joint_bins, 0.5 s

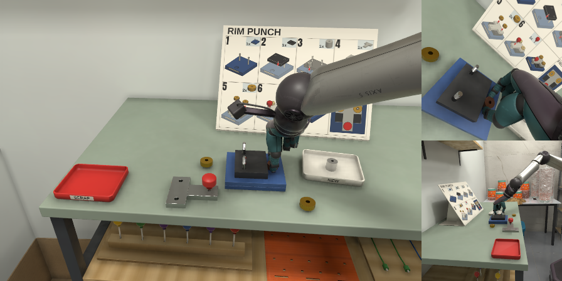R joints -3 67 45 72 90 -40 -107, 672 298 36, 0 0 -100, 99 16 0, 10, tips 16 29 123, 16 63 124, 7 45 63, -10 42 57, -22 42 51. Torso joints 705. Camera 57 288 444, 84 21 -50, 24 -97 -1

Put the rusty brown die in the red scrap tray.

132 118 136 129 140 120 115 0 128 128 128 128 128 128 128 128 128 128 128 128 128 128 128 128
